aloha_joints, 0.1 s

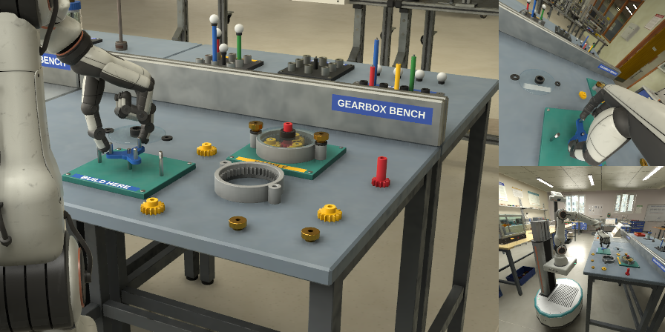R joints -45 0 109 -62 73 66, 506 274 67, 3 -1 -100, 91 -41 3, 36, tips 22 28 177, 22 106 178, 9 64 89, -14 61 79, -31 60 72. Torso joints 328. Base. Camera -458 -687 536, 76 53 -36, 57 -82 0
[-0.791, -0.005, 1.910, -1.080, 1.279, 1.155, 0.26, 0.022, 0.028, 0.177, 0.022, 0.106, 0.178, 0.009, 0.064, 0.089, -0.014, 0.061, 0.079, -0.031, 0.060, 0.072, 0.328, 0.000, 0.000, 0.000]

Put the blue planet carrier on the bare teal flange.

[-0.791, -0.002, 1.918, -1.081, 1.269, 1.169, 0.15, 0.024, 0.050, 0.173, 0.024, 0.085, 0.174, 0.009, 0.064, 0.089, -0.014, 0.062, 0.079, -0.031, 0.059, 0.072, 0.328, 0.000, 0.000, 0.000]
